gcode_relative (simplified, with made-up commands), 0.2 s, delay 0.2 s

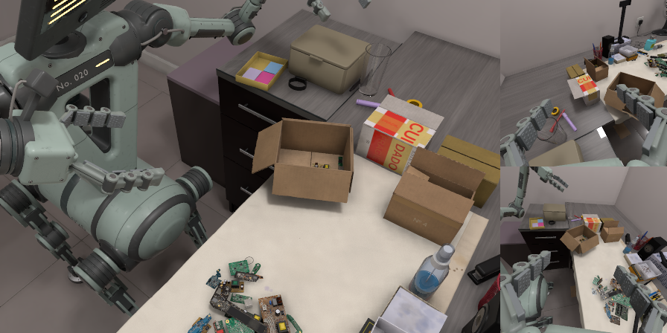R 449 -120 308, 25 83 -50, 95 -31 -5, 116. L 461 472 272, 85 -28 -44, -28 -96 5, 116. Camera 826 -355 724, -41 53 -74, 79 61 0

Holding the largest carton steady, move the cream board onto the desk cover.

T1 G91 G1 X2.2 Y11.9 Z-5.8 A-1.0 B0.5 C-1.5 S76.0
T2 G91 G1 X4.3 Y-5.4 Z-5.1 A0.8 B0.6 C-1.5 S76.0
